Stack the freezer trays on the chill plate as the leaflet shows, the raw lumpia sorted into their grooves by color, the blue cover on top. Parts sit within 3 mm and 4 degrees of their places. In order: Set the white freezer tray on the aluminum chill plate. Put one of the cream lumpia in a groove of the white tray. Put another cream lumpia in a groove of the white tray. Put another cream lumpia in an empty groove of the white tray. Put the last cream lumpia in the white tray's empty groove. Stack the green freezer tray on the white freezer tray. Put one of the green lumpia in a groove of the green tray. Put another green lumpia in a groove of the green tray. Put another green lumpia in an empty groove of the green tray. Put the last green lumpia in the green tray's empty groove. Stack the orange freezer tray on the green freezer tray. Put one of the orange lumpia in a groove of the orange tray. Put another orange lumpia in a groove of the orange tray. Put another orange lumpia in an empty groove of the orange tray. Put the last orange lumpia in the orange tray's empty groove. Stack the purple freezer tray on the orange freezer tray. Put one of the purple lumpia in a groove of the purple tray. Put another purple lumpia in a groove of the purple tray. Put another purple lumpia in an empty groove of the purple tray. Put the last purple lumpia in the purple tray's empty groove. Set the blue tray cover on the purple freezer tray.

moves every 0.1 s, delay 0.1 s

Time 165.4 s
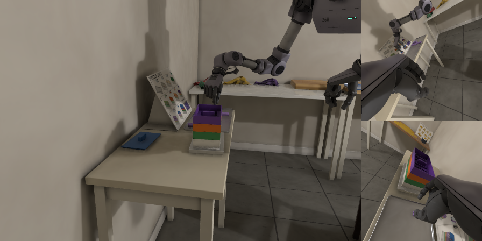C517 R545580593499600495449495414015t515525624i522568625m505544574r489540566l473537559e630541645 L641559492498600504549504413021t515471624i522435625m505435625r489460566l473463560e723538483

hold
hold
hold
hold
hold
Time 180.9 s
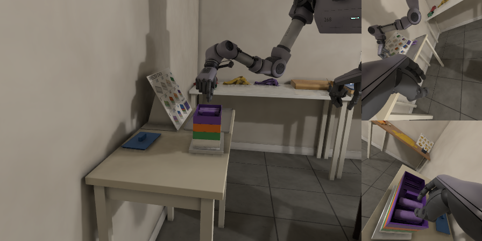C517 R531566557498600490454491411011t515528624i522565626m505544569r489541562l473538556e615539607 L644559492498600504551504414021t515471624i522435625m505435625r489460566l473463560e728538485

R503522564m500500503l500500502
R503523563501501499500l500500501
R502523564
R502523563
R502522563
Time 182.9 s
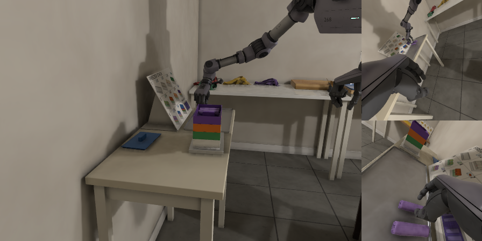C517 R536602657499600494451495413012t515528624i522566626m505544574r489540566l473538559e617519671 L644559492498600504551504414021t515471624i522435625m505435625r489460566l473463560e728538485

R499512500501501500500
R499514500i500501500
R500513500
R500508500500500500500
hold
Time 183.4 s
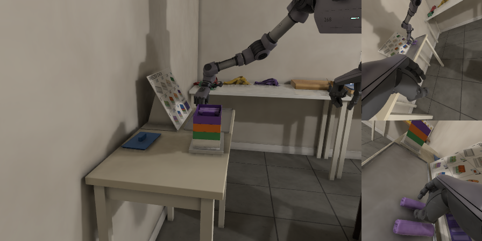C517 R536608657499600495450495413016t515525624i522568626m505544574r489540566l473538559e614521666 L644559492498600504551504414021t515471624i522435625m505435625r489460566l473463560e728538485

hold
hold
Rt500502500i500498500
Rt500505500i499495500
hold
Rt500504500i499495500
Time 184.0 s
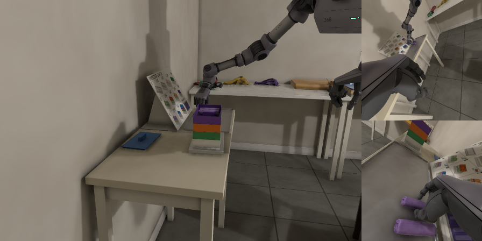C517 R536608657499600495450495414013t515526624i522566626m505544574r489540566l473538559e614521665 L644559492498600504551504414021t515471624i522435625m505435625r489460566l473463560e728538485

Rt500504500i499495500
Rt501500500i500499500
Rt501504499i500495498m500500499r500500499
Rt501507498i500493497m500500497r500500497l500500497
R500497500
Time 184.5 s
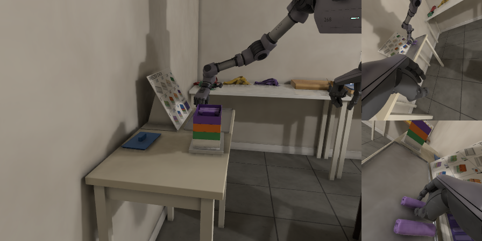C517 R536608657499600495450495414009t515529624i522563626m505544574r489540566l473538559e614521665 L644559492498600504551504414021t515471624i522435625m505435625r489460566l473463560e728538485

R499482499t500508498i499493498m500500497r500500497
R499466495499500500500m500500497r500500497l500500498
R499461476498499500500m500500497l500500498
R498467453497499500500m500500497r500500497l500500498
R497474438497499500500
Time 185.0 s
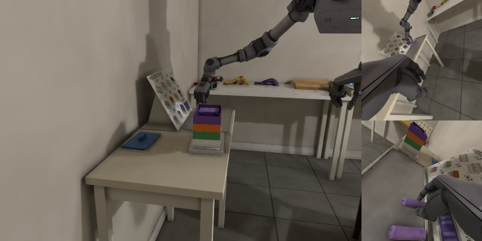C517 R535597653499600494450494413006t514531624i522561625m505544569r489540561l473538555e619517673 L644559493498600504551504414021t515471624i522435625m505435625r489460566l473463560e728538485

R497478436497500501500t502506499m500500497r500501498l500501498
R496478435497500501500
R496479436497499500500
R496478436497499500500t501507498m500501498r500501499l500501499
R496478436497499501500
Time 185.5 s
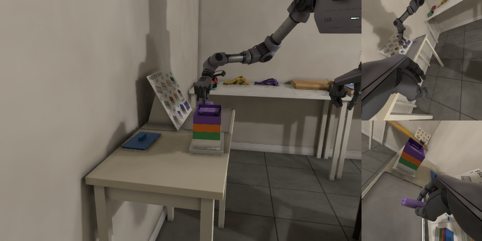C517 R533585620498599490451490413006t515531624i522560625m505544566r488541558l473539553e621526666 L644559492498600503551504414021t515471624i522435625m505435625r489460566l473463560e728538485

R497478435497500501500
R496479435497500500500
R496479436497499500500
R496478436497499500500
R497478436497499501500
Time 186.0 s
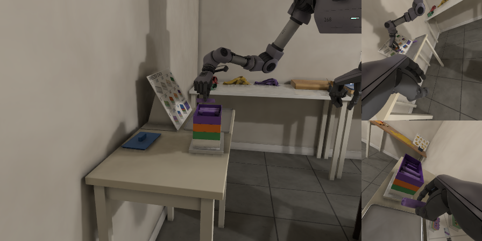C517 R531574587498599484452485414006t514532624i522561625m505545564r488541558l472539552e618537640 L644559492498600503551504414021t515471624i522435625m505435625r489460566l473463560e728538485

R497478436
R496478435498500500500
R496478435498500500500
R496479435497499501500
R497482435497499501500
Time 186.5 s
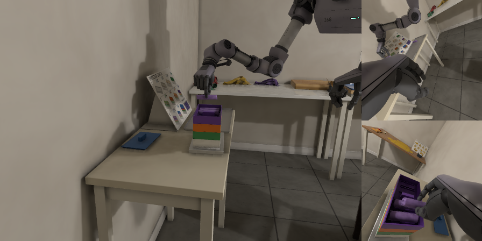C517 R528563553498598480453481414006t514532624i522561625m505545564r488541558l472539552e614538608 L644559492498600503551504414021t515471624i522435625m505435625r489460566l473463560e728538485

R497497438
R497514444498500500500
R499529465
R500533485499500501500
R500523497
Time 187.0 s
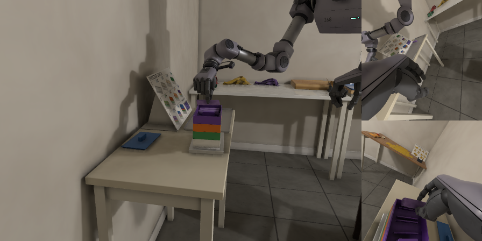C517 R527564524498597476454478414006t514532624i522561625m505545564r488541558l472539552e612531585 L644559492498600503551504414021t515471624i522435625m505435625r489460566l473463560e728538485

R500510500
hold
hold
R500501501
hold
hold
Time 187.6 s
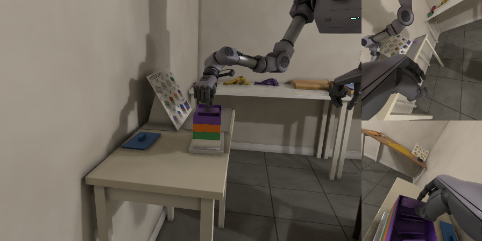C517 R527570523497597476454477414006t514532624i522561625m505545564r488541558l472539552e612531585 L644559492498600504551504414021t515471624i522435625m505435625r489460566l473463560e728538485

R500501501
hold
hold
hold
R499508500
R499516500
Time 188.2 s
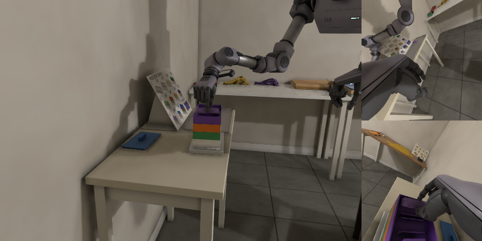C517 R526570523497597476454477414006t514532624i522561625m505545564r488541558l472539552e612531585 L644559492498600504551504414021t515471624i522435625m505435625r489460566l473463560e728538485

R499519501
R500515501
R500509500
R500503500
hold
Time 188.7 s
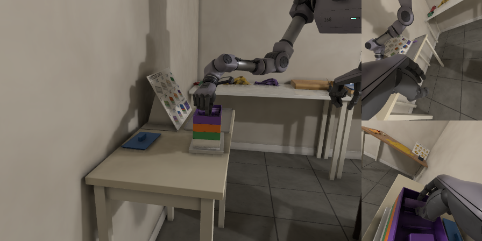C517 R526578524497597476454477414006t514532624i522561625m505545564r488541558l472539552e612531586 L644559492498600504551504414021t515471624i522435625m505435625r489460566l473463560e728538485

hold
Rt502505499i500495499r500501500
Rt501502500i500498500r500501500
Rt500499500i500501500r500499500
Rr500499500
Rt499499500
